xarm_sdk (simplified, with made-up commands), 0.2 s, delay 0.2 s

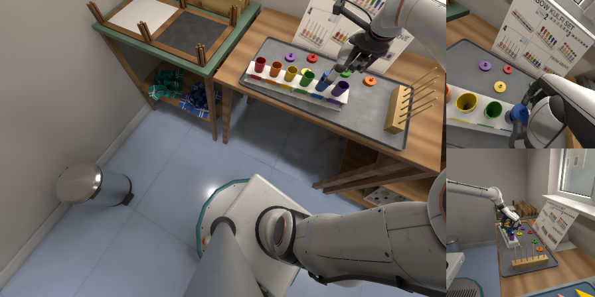R 576 180 97, -19 2 -98, 98 3 -19, 23, tips 24 36 155, 24 97 156, 9 64 89, -14 61 79, -31 59 72. Base. Camera -15 192 550, 28 23 -93, 63 -78 0
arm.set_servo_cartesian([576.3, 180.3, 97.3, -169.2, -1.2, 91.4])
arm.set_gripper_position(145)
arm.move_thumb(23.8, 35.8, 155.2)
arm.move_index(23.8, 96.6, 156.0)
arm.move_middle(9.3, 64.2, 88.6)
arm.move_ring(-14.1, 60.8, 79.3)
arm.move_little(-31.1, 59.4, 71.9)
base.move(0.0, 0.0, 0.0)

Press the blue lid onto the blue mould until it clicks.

arm.set_servo_cartesian([573.1, 180.1, 88.9, -169.6, -1.1, 91.6])
arm.set_gripper_position(52)
arm.move_thumb(25.3, 53.2, 148.7)
arm.move_index(26.2, 81.6, 150.0)
arm.move_middle(9.3, 63.8, 88.9)
arm.move_ring(-14.6, 60.9, 79.3)
arm.move_little(-30.3, 59.0, 72.3)
base.move(-0.1, 0.1, 0.0)
